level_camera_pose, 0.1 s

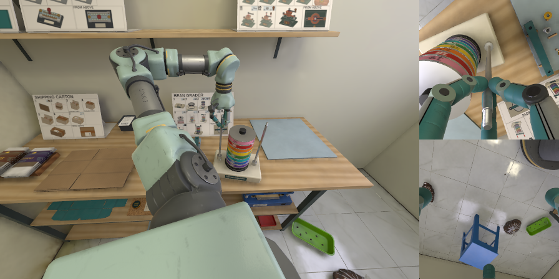R 394 325 -508, 1 100 0, 15 0 99, 140, tips 0 -79 146, 67 39 146, -68 39 147. L 51 352 511, 0 100 0, -100 0 2, 4, tips 0 8 146, 9 -5 146, -10 -6 146. Base. Head 74 41. Camera 646, 0 66 76, 100 0 0
R598581123501600500515500599140t500500500i500500500m500500500 L513588378500600500400500502004t500500500i500500500m500500500 B500500500 E500500

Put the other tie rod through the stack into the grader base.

Rt500500501 L514588378500600500400500502002t500485491i481510487m519511487 E499500
